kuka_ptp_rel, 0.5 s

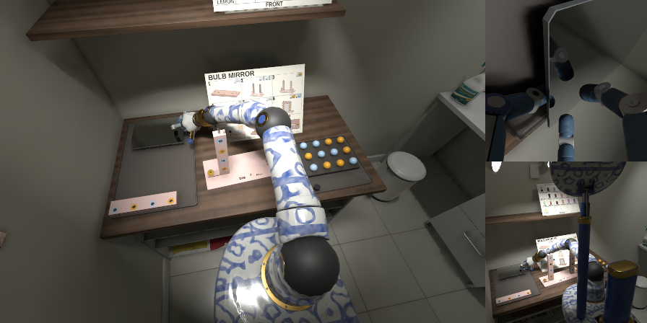R joints 6 78 43 62 17 13 -78, 751 311 40, 47 65 -59, 34 49 80, 34, tips 0 -24 146, 22 12 146, -21 13 147. Torso joints 582. Base. Head -10 55. Camera 10 138 756, 56 -10 -82, -17 -99 0

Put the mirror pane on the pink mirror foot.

PTP_REL {A1 -0.86, A2 0.40, A3 -0.39, A4 -1.41, A5 -0.01, A6 0.51, A7 0.42}
GRIP(34.2)
